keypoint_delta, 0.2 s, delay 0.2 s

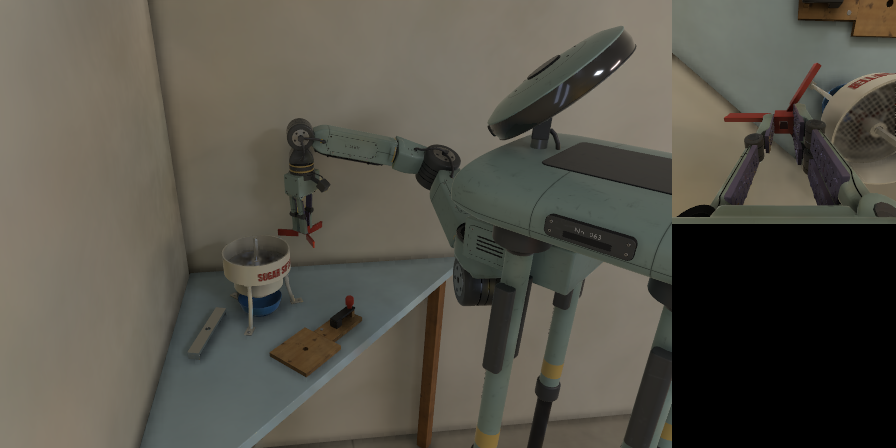R -92 595 1263, 0 100 0, -61 0 -79, 21. Base. Camera 800, 0 43 90, 100 1 0

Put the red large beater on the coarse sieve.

R440447450487499484512499518 B500500500
